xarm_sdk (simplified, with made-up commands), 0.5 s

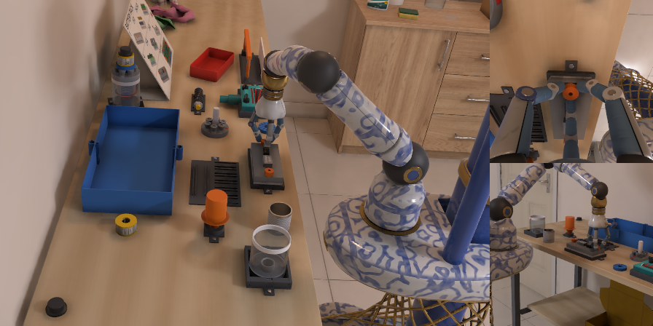R 372 -307 57, 1 0 -100, -89 46 -1, 24, tips 0 -20 146, 17 8 146, -19 10 146. Base. Camera 574 1213 994, -8 -83 -56, -100 3 9
arm.set_servo_cartesian([372.3, -306.5, 57.1, -179.4, 0.0, -117.5])
arm.set_gripper_position(143)
arm.move_thumb(0.0, -20.1, 146.2)
arm.move_index(16.7, 8.3, 146.2)
arm.move_middle(-18.7, 10.0, 146.4)
base.move(0.0, 0.0, 0.0)

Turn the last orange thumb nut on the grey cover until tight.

arm.set_servo_cartesian([372.6, -306.4, 60.9, -179.6, -0.2, -58.3])
arm.set_gripper_position(163)
arm.move_thumb(0.0, -20.9, 146.1)
arm.move_index(19.2, 9.9, 146.2)
arm.move_middle(-19.7, 11.0, 146.3)
base.move(0.0, 0.1, 0.0)
